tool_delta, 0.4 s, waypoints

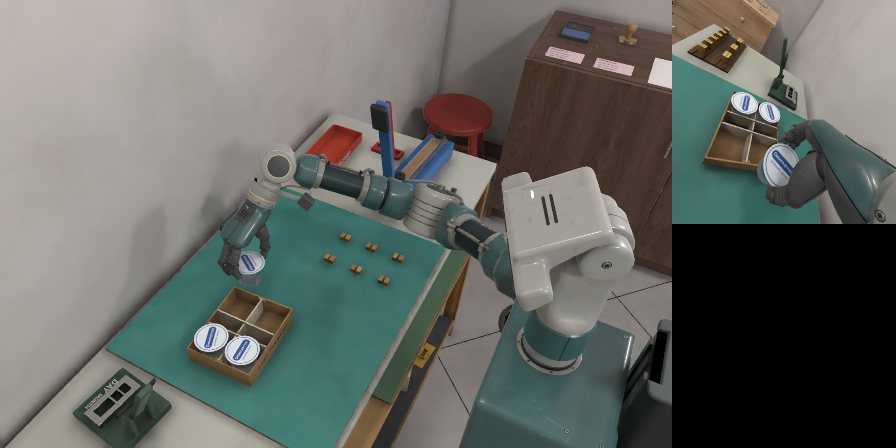R -168 908 825, -1 100 -3, -71 -2 -70, 58, tips 14 8 125, 24 82 125, 6 81 125, -10 43 57, -22 41 52. Base. Camera 1838, 1 69 72, 100 -1 0

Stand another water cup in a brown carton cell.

R511527501500501467485t501508500i499497500m500496499r500500500l500500500 B500500500
